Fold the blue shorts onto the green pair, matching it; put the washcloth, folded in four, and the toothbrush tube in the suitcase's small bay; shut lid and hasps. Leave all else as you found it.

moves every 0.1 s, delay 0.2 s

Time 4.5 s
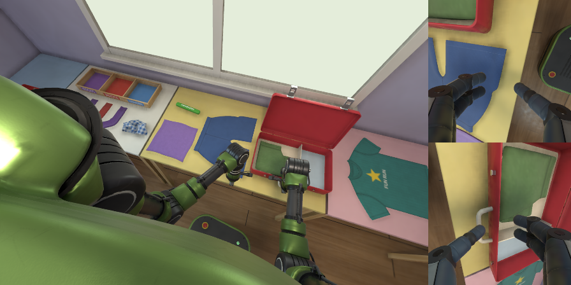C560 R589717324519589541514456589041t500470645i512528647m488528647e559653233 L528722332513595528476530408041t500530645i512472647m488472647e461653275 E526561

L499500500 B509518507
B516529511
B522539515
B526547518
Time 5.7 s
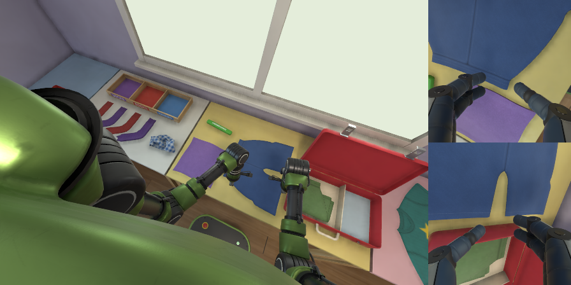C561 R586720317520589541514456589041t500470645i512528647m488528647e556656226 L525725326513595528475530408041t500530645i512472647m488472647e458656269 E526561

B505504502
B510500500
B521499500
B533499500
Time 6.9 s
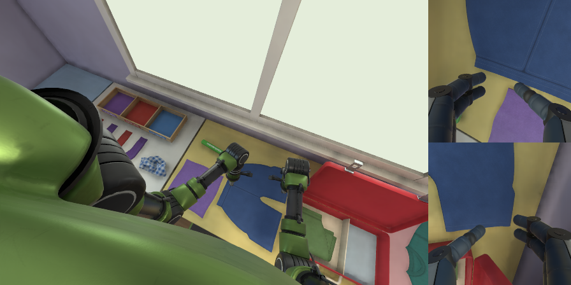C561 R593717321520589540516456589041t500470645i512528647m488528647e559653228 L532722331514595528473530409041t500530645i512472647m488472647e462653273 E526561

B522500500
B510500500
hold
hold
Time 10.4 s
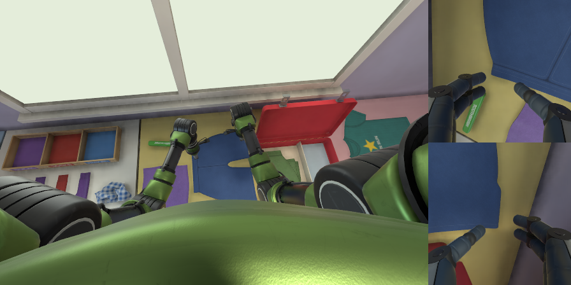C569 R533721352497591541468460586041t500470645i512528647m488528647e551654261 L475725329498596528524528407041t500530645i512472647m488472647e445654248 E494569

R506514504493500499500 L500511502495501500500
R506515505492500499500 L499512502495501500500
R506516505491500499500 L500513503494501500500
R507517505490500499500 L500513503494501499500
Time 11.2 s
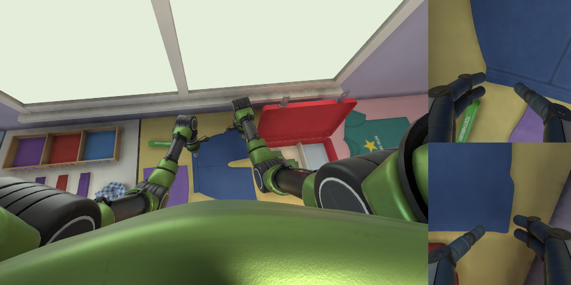C569 R531730357498597523465478591041t500470645i512528647m488528647e544649279 L469732331499599515523515404041t500530645i512472647m488472647e444651259 E494569

R505512504492500499500 L500511502495501499500
R504511504493500499500 L500509501495501499500
R504509503494500499500 L500508500496501499500
R503507502494500500500 L500506500496501500500
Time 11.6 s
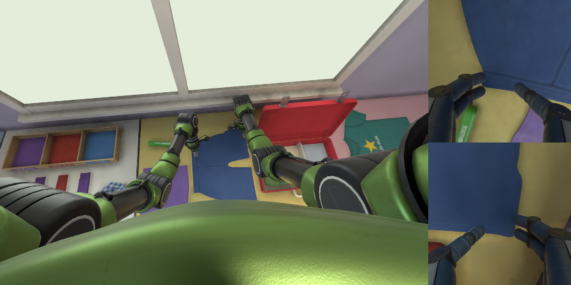C569 R533735358499599512465488593041t500470645i512528647m488528647e542645290 L469736332499600508522508403041t500530645i512472647m488472647e446649267 E494569

R503506501495500500500 L500505500497501500500
R502505501496500500500 L500504501497501500500
R502504501497500499500 L500504500
R501503501497500499500 L500503500
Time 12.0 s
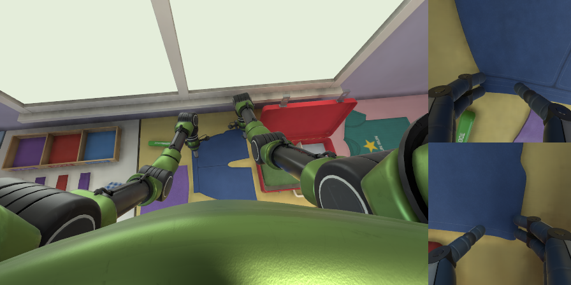C569 R534739359499600504465496594041t500470645i512528647m488528647e541640300 L470739332500600503521503402041t500530645i512472647m488472647e447647272 E494569

R501501500 L500502499499500500500
hold
hold
hold
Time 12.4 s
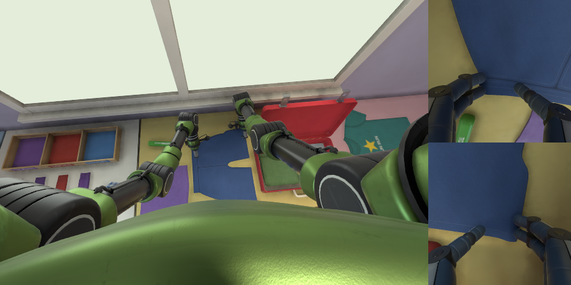C569 R535741360500600500465500594041t500470645i512528647m488528647e540635307 L469741333500600500520500402041t500530645i512472647m488472647e447647274 E494569

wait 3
R500499498
R500500498 L500501499
R500502498 L500502499
R500503498 L500504499
R500504498 L500505499
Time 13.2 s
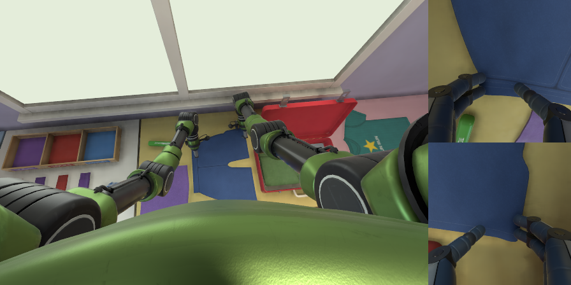C569 R535741360500600500465500594041t500470645i512528647m488528647e540635306 L470741333500600500520500402041t500530645i512472647m488472647e448646275 E494569

R500505497 L499506499
R500505497 L499505499
R500504498 L500505499
R500503498 L500504498
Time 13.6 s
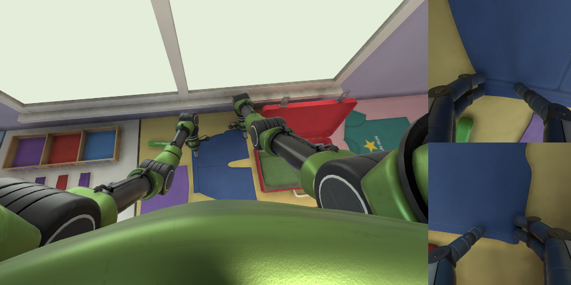C569 R535743360500600500465500594041t500470645i512528647m488528647e540633309 L470743333500600500520500402041t500530645i512472647m488472647e448646276 E494569

R500501498
L500501499
Ri500501500 Lm500499500
Rm500501500
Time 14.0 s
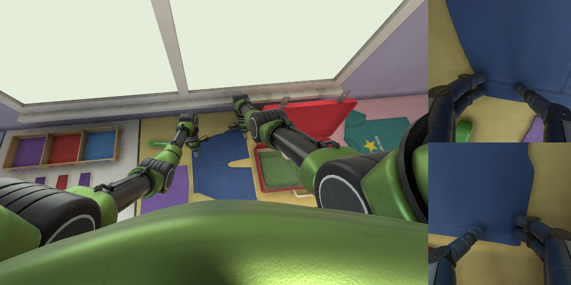C569 R535745359500600500465500594041t500470645i512528647m488528647e539629314 L470744333500600500520500402041t500530645i512472647m488472647e448645277 E494569

hold
Li500499500
Rt500504500i500496500m500496500 Lt500496500i500504500m500504500
R500499497t500510500i500495500m500495500 L500500498t500490500i500505500m500505500
R501499495t500505500m500495500 L500500496t500493500i500505500
R501499494t500505500i500495500m500495500 L500500495i500505500m500505500
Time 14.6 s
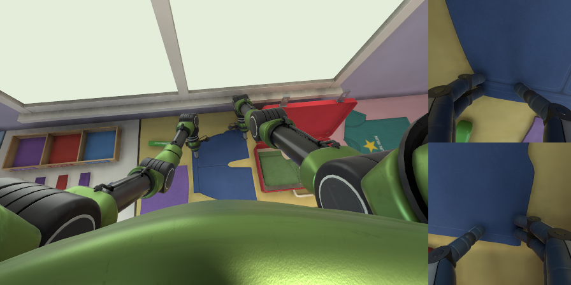C569 R535745360500600500465500594041t500470645i512528647m488528647e539629315 L470745333500600500520500402041t500530645i512472647m488472647e448645277 E494569

R502500494t500504500i500495500m500495500 L500500495t500497500i500505500m500505500
R502500495i500495500m500495500 L501500495i500505500m500505500
R502500495t500508497i500494498m500494498 L501501496t500497499i500503499m500503499
R501500495t500515494i500489496m500488496 L501501496t500489496i500509497m500509497
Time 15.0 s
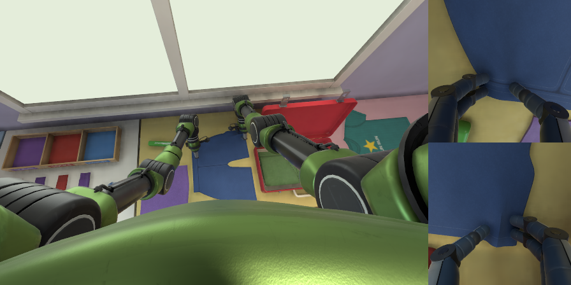C569 R535745359500600500465500594028t500478645i512523647m488522647e540632310 L470744332500600500520500402028t500522645i512477647m488477647e448646276 E494569

R501500495t500515494i500489496m500489496 L500500496t500484494i500513496m500512496
Rt500507498i500494499m500494499 Lt500488496i500510497m500509498
R501499497t500500502i500499501m500500501 Lt500495499i500505499m500504500
Rt500496503i500502502 Lt500500501i500501500m500500501
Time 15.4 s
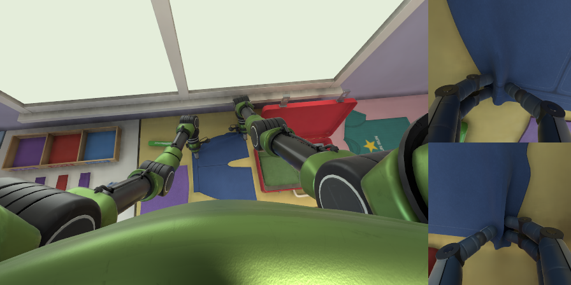C569 R536745357500600500465500594005t500491641i512513644m488512644e540634308 L470745331500600500520500402010t500513642i512485645m488485644e448646275 E494569

Rt500496503m500502502 Lt500502502i500499501m500499501
Lt500503502i500499501m500498501
Rt500497502i500502501m500502501 Lt500503502i500499501m500498501
Ri500501501 L500500499
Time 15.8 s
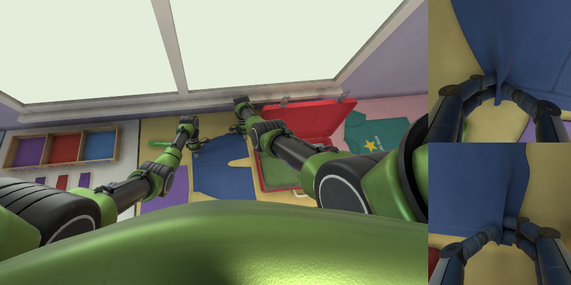C569 R536745357500600500465500594005t500490643i512513645m488512645e540635307 L470745330500600500520500402006t500510642i512487645m488487645e448646275 E494569

Rm500502501 Li500499501
Rt500501500i500499500m500499500 Lt500498500i500502500m500501500
Rt500508497i500493498m500493498 Lt500491496i500508497m500507498
Rt500515493i500487495m500487495 Lt500483492i500514495m500513496
Rt500517491i500485494m500485494 Lt500482490i500515493m500515494
Ri500487495 Li500514494
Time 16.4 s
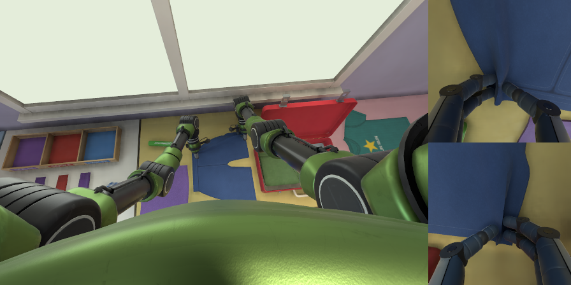C569 R536745357500600500465500594003t500491643i512512645m488511645e540635307 L470745330500600500520500402006t500511644i512488645m488487645e448646275 E494569

R500499498t500513493m500488495
L500500498
Rt500514493m500488495
R501499497 L500500498
Ri500488495
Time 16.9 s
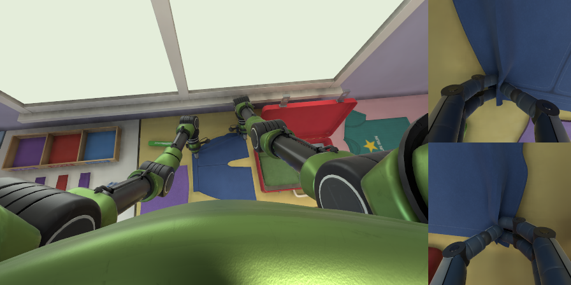C569 R536745357500600500465500594000t500495641i512507644m488507644e540635307 L470745330500600500520500402002t500509643i512490645m488490644e448646275 E494569

L500500498
hold
hold
Rm500487494
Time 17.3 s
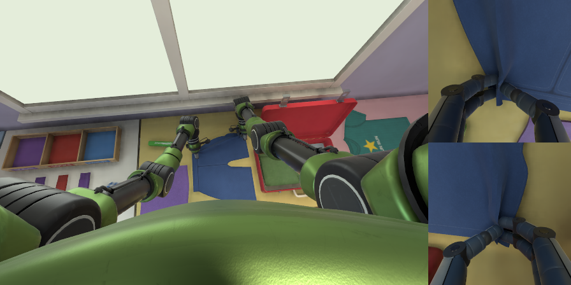C569 R536745357500600500465500594000t500495642i512507644m488507644e541635306 L470745330500600500520500402002t500509643i512490645m488490644e448647274 E494569

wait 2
R500497498501500500500 L499498499501500500500
R500494498502500500500 L500497498502500500500
R500492498503500501500 L500496498503500500500
R500490498503500501500 L500495498503500500500
R500490497503500500500 L500494499503500500500
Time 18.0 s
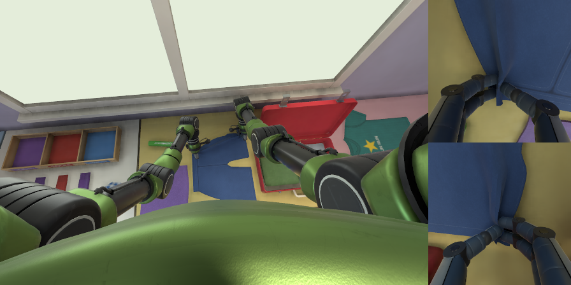C569 R536744356500600501465499594000t500495642i512507644m488507644e541637303 L470744329500600501520501402002t500509643i512490645m488490644e447647273 E494569

R500489497504500500500 L500494498503500500500
R500489497504500500500 L500494498504500501500
R500487497504500501500 L500493498505500501500t500484492
R500486496505500501500 L500493497505500500500
